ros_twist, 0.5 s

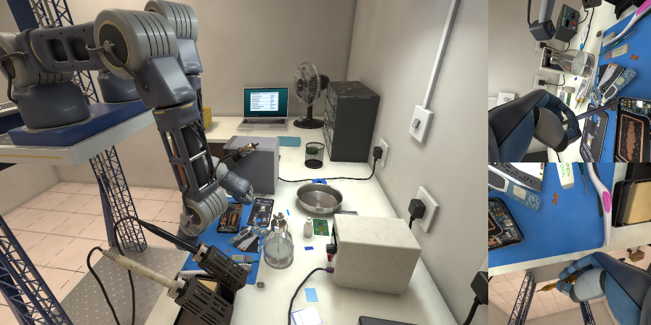R 519 -171 54, -60 71 -35, -11 -51 -85, 0, tips 16 33 103, 21 46 105, 5 45 105, -9 32 50. L 673 -57 79, 24 34 -91, -93 36 -11, 0, tips 15 -31 90, 16 -43 92, 5 -37 58, -8 -35 51. Camera 813 -630 516, -21 87 -45, 98 20 -6

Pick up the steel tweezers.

right_twist: {linear: {x: 0.000, y: 0.000, z: 0.000}, angular: {x: 0.00, y: 0.00, z: 0.00}}
right_gripper: {position: 0.000}
right_thumb: {thumb_x: 0.000, thumb_y: 0.000, thumb_z: 0.000}
right_index: {index_x: 0.000, index_y: 0.000, index_z: 0.000}
right_middle: {middle_x: 0.000, middle_y: 0.000, middle_z: 0.000}
right_ring: {ring_x: 0.000, ring_y: 0.000, ring_z: 0.000}
left_twist: {linear: {x: -0.012, y: 0.021, z: 0.013}, angular: {x: -0.21, y: 0.03, z: 0.26}}
left_gripper: {position: 0.000}
left_thumb: {thumb_x: 0.000, thumb_y: 0.000, thumb_z: 0.000}
left_index: {index_x: 0.000, index_y: 0.000, index_z: 0.000}
left_middle: {middle_x: 0.000, middle_y: 0.000, middle_z: 0.000}
left_ring: {ring_x: 0.000, ring_y: 0.000, ring_z: 0.000}
